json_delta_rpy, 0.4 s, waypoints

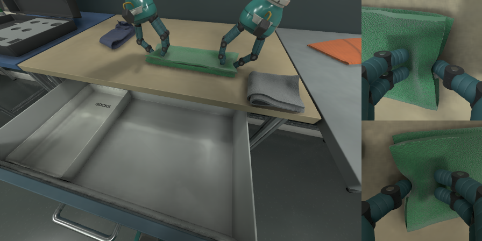R 584 -37 175, 5 29 -96, 3 96 29, 26, tips 0 -21 146, 12 22 147, -12 22 147. L 593 215 173, 3 -28 -96, 4 96 -28, 27, tips 0 21 144, 12 -22 147, -12 -22 147. Base. Head 15 54. Camera 178 19 373, 57 15 -81, 26 -97 0

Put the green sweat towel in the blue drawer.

{"right": {"position": {"x": 1.0, "y": 5.2, "z": -1.3}, "rotation": {"roll": 0.0, "pitch": -0.1, "yaw": 0.0}, "grip": 0.08, "thumb": {"thumb_x": 0.0, "thumb_y": 9.3, "thumb_z": 0.1}, "index": {"index_x": 0.0, "index_y": -7.4, "index_z": 0.2}, "middle": {"middle_x": 0.0, "middle_y": -7.4, "middle_z": 0.2}}, "left": {"position": {"x": -1.6, "y": -7.4, "z": -5.7}, "rotation": {"roll": -0.5, "pitch": 0.2, "yaw": 0.0}, "grip": 0.11, "thumb": {"thumb_x": 0.0, "thumb_y": -4.7, "thumb_z": 1.0}, "index": {"index_x": 0.0, "index_y": 7.7, "index_z": 0.0}, "middle": {"middle_x": 0.0, "middle_y": 9.0, "middle_z": 0.2}}, "base": {"forward": -0.1, "left": 0.0, "turn_left": 0.0}, "head": {"pan": 0.0, "tilt": -0.1}}
